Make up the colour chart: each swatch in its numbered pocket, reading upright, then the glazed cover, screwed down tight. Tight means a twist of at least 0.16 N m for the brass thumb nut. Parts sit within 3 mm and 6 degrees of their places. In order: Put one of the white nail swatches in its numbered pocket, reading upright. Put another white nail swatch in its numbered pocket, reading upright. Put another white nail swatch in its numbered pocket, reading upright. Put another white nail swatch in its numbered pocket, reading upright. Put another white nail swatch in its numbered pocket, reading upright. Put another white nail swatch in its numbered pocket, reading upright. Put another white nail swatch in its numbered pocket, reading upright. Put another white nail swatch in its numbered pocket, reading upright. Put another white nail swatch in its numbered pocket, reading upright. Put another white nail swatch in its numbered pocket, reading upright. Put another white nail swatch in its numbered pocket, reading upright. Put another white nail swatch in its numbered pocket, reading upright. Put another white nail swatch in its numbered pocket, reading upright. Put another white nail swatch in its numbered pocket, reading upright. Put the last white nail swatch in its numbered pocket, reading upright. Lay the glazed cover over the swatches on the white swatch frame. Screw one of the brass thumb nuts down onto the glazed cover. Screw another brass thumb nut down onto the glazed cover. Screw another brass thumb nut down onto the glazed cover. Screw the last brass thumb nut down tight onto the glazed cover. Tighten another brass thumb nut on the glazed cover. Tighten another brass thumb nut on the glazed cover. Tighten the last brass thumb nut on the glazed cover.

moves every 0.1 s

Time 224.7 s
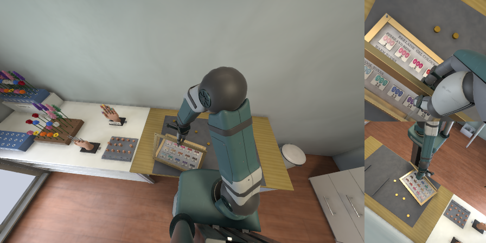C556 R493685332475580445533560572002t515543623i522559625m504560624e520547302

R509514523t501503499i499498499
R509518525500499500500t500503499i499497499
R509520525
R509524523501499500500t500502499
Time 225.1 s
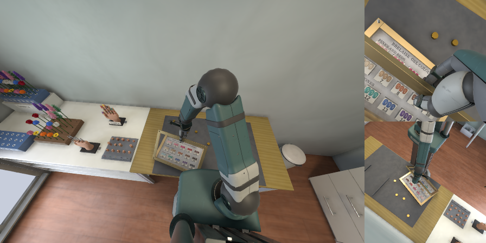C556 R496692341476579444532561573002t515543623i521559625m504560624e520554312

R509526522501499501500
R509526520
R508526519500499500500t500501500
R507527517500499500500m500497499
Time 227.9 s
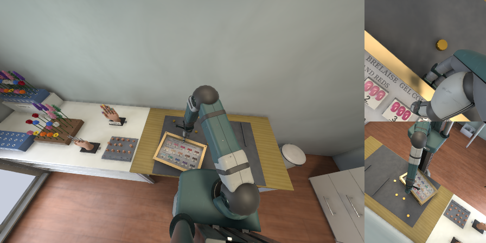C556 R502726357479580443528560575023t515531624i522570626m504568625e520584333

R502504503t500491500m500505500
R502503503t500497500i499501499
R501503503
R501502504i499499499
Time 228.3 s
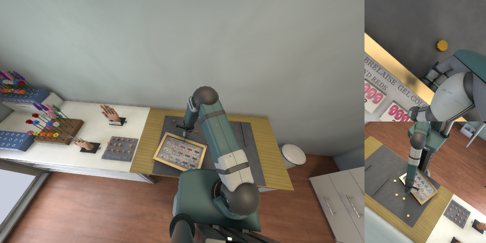C556 R503727358479580443528560575032t515525624i521573625m504572625e520586334

R502502505i500498499m501499500
R502502504i500498500
R502503504i500498500
R502503504i500498500
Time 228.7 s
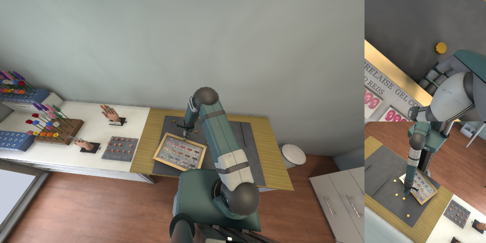C556 R504728360479580444528560575032t515525624i521572625m505572625e521587335

R502503503i500498500m500498500
R501503502i500498500
R501503502i500498501m500498500
R501502503
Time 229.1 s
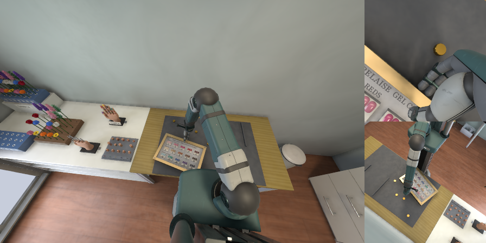C556 R504730361479580444528560575029t515525624i521569625m505569625e521589335

R501500504
R502498505
R502493505
R502486505
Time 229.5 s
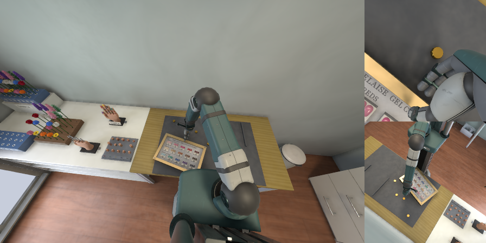C556 R505728363479580444528560575029t515525624i521568626m505569625e522588335

R501480503
R501479501
R500485500
hold
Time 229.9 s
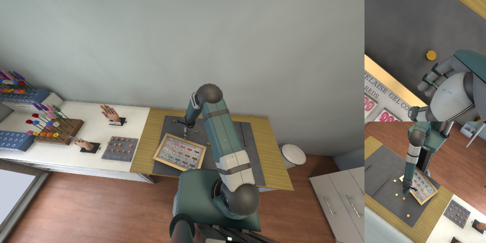C556 R505721364479580444528560575029t515525624i521568626m505569625e523582333

hold
hold
Rt500499500i500502500m500499500
Rt500491502i499511502m500492496
Rt500478502i497524502m500478478
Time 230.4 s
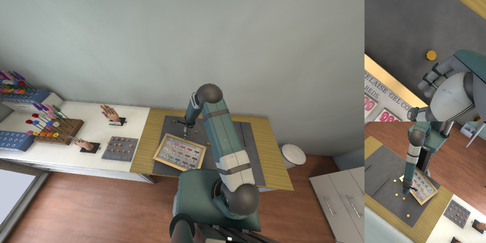C556 R505721363479580444528560575034t515520625i520575627m505564623e523582333

Rt501470500i496528499m501478462
Rt500471497i498526496m499485458
Rt501482496
Ri498510497m501498490
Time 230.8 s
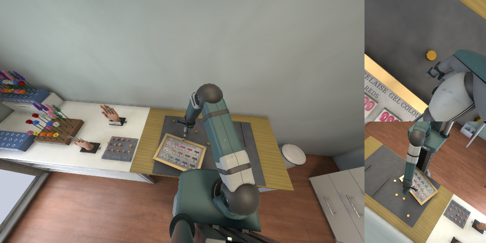C556 R505721363479580444528560575069t515490623i518603625m505544578e523582333

Rt500497499i497504498m501500495
hold
hold
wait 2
Ri500504499
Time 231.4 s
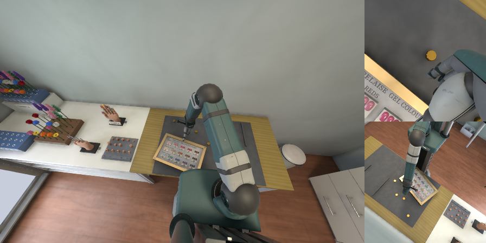C556 R505721363479580444528560575070t515488623i515602625m506544575e523582333

hold
hold
hold
R501500500500499500500t500502501i500499500
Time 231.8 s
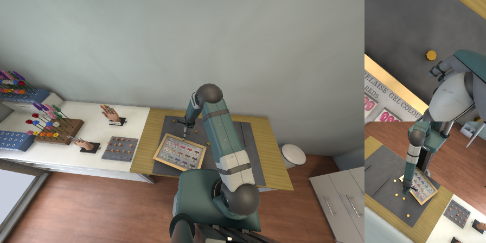C556 R505721363479580444528560575072t515488623i515606624m506544575e523582333

R501500503503495501500t500517502i500489502
R501499507507489502500i500483501
R501498513514479502500i500485501
R501498518520470501500t500508499i500488500
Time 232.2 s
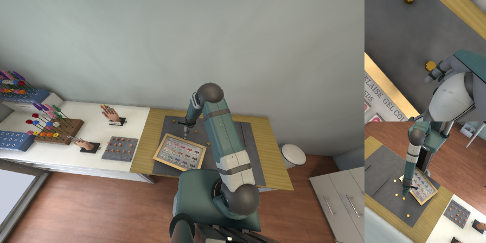C556 R506721367488587451509550586047t515505625i515589625m506544575e523581333

R502498522525463499500t500509499i500487500
R502499523528461496500t500511500i500488500
R502506522530461492500t500512500i500489500
R501514520529464489500t500510500i500495500
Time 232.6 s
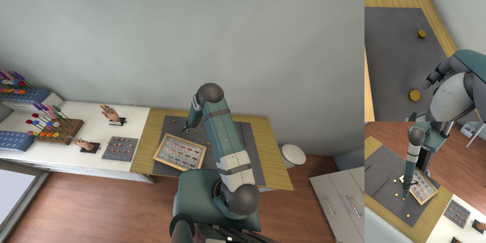C556 R507722378512599489461515591028t515517625i515575625m506544575e523581333

R501523516525471489500t500501500i500496500m500500499
R501529512519480491500t501512498i502484497m500500497
R501526507511489494500t500502499i500495499m500500499
R501518503505495498500t501517496i501485496m500500498
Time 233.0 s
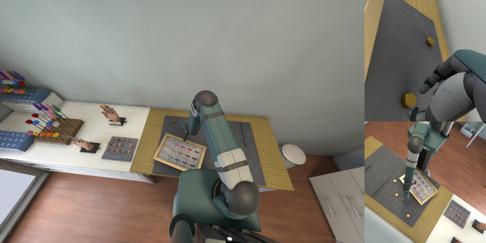C556 R508732384522596515440501580015t515525623i516565624m506544573e522593337

R500509500t500497501i499508502m500500502
hold
R500500500500500500500
hold
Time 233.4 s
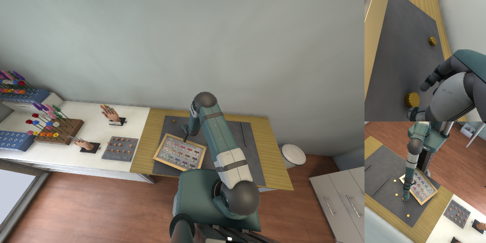C556 R508734384522596517440500580020t515522624i515571626m506544575e522596338

R501501500t500506500i500494500
R501506500
R501511500i500493500
R500509500t500505500i500493500
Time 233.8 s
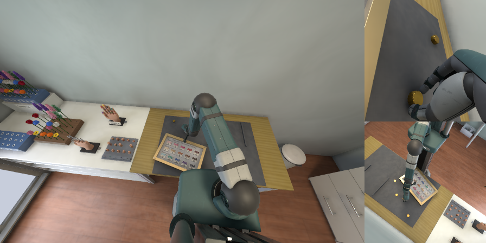C556 R508737384522596516440500580012t516528624i515565626m506544575e522598338

Ri500493500
Rt500501500i500496499
R500499499t500505499i501494498m500500499
R499491498t501509497i502491496m500500497
